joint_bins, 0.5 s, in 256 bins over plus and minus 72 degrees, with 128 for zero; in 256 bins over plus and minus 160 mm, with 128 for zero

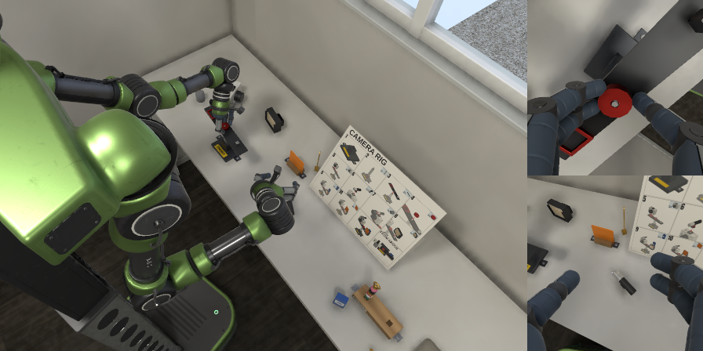R joints 23 -19 121 59 -88 43, 473 -219 1089, 75 14 -64, 18 -98 0, 69, tips 0 -44 146, 12 42 147, -12 42 147. L joints -6 38 39 15 -109 24, 611 142 950, 7 1 -100, -95 -31 -7, 28, tips 0 26 147, 12 -17 147, -12 -21 148. Torso joints 826. Base. Camera -44 -565 2124, 41 33 -85, 62 -78 0

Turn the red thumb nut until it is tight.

128 128 128 128 128 128 141 128 128 128 128 128 128 128 128 128 128 128 128 128 127 128 23 128 121 126 128 128 128 128 131 127 128 129 127 128
